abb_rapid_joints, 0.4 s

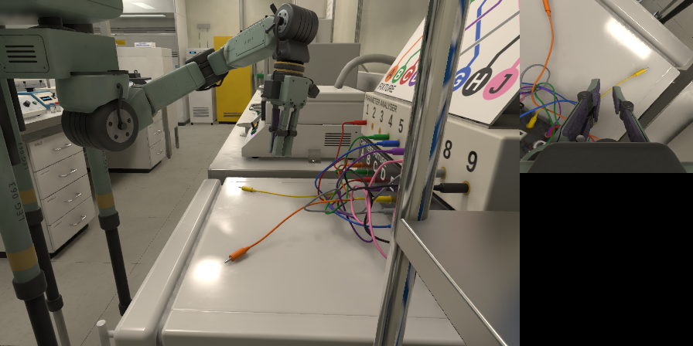R joints -72 105 69 115 -121 -102 91, 594 56 135, -11 -10 -99, -64 77 0, 21. Torso joints 618. Base. Camera 638 -609 309, -12 94 -33, 99 13 0
MoveAbsJ [-72.0,104.7,69.0,114.9,-121.5,-102.0,90.7], vmax, fine, tool0;
g_MoveTo 20.6;
Set_torso [618.5];
Set_base [0.0,0.0,0.0];

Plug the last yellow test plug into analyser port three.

MoveAbsJ [-78.0,104.8,71.2,121.8,-120.7,-103.6,127.4], vmax, fine, tool0;
